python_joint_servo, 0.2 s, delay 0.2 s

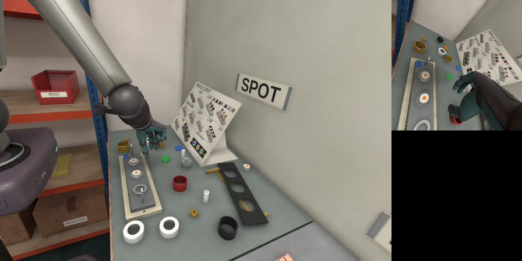R joints 1 20 -6 130 -99 -34 44, 419 60 138, 8 -3 -100, 57 82 2, 36, tips 15 21 124, 24 73 126, 6 72 126, -10 40 66, -21 39 59. Torso joints 702. Base. Camera 328 -475 472, 39 82 -43, 91 -40 7
arm.servo_j([0.024, 0.345, -0.111, 2.275, -1.729, -0.592, 0.771])
arm.gripper.move(0.036)
arm.move_thumb(0.015, 0.021, 0.124)
arm.move_index(0.024, 0.073, 0.126)
arm.move_middle(0.006, 0.072, 0.126)
arm.move_ring(-0.010, 0.040, 0.066)
arm.move_little(-0.021, 0.039, 0.059)
torso.move(0.702)
base.move(0.000, 0.000, 0.000)

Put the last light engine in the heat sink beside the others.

arm.servo_j([0.024, 0.347, -0.111, 2.274, -1.729, -0.592, 0.772])
arm.gripper.move(0.037)
arm.move_thumb(0.016, 0.021, 0.124)
arm.move_middle(0.006, 0.072, 0.125)
arm.move_ring(-0.010, 0.040, 0.065)
base.move(0.034, -0.001, 0.005)
